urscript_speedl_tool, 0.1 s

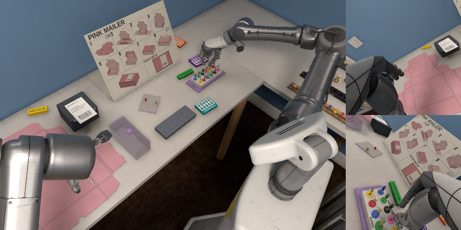R 221 896 1022, -6 100 1, -99 -6 10, 4, tips 16 36 134, 17 66 136, 7 46 80, -11 44 71. L -226 642 319, 0 100 0, 83 0 -56, 104, tips 9 10 133, 25 -112 135, 6 -113 135, -11 -113 131. Camera 977, 5 78 62, 100 -7 0

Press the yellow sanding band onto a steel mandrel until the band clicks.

speedl(in_tool([0.141, 0.132, -0.036, 0.04, 0.01, -0.04]), a=5) # right
rq_move(243) # right
set_thumb([0.000, 0.000, 0.000]) # right
set_index([0.000, 0.000, 0.000]) # right
set_middle([0.000, 0.000, 0.000]) # right
set_ring([0.000, 0.000, 0.000]) # right
speedl(in_tool([0.000, 0.000, 0.000, 0.00, 0.00, 0.00]), a=5) # left
rq_move(0) # left
set_thumb([0.000, 0.000, 0.000]) # left
set_index([0.000, 0.000, 0.000]) # left
set_middle([0.000, 0.000, 0.000]) # left
set_ring([0.000, 0.000, 0.000]) # left
